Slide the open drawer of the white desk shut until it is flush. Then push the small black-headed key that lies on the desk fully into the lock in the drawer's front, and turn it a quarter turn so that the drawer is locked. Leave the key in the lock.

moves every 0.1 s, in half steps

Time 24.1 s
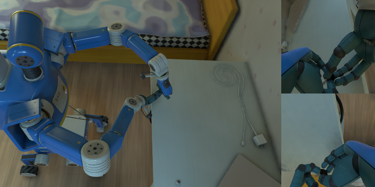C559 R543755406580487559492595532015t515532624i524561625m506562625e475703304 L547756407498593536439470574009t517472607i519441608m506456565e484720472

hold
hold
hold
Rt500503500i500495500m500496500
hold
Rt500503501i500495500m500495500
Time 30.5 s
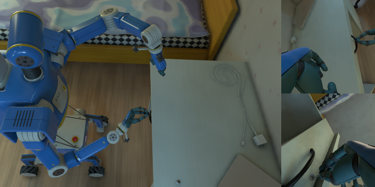C559 R527788390594466509490498600000t515539624i525550625m506553625e411809325 L537735429498593537440470574019t517477606i517429607m506456574e476710490

R508500500505498495500
R506498499
R504496499
R504496499
hold
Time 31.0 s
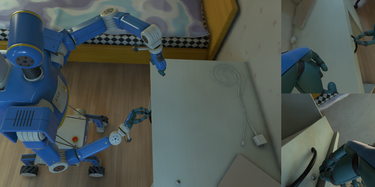C559 R529789390593463509488495599000t515539624i525550625m506553625e412810328 L537735430498593537440470574019t517477606i517429607m506456574e476710490

R502496500
hold
hold
hold
R498498500
hold
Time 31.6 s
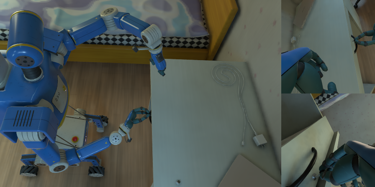C559 R530788390593463509489495599000t515539624i525550625m506553625e412810328 L537735430498593537440470574019t517477606i517429607m506456574e476710490

hold
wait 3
R500496500
hold
R502498502
hold
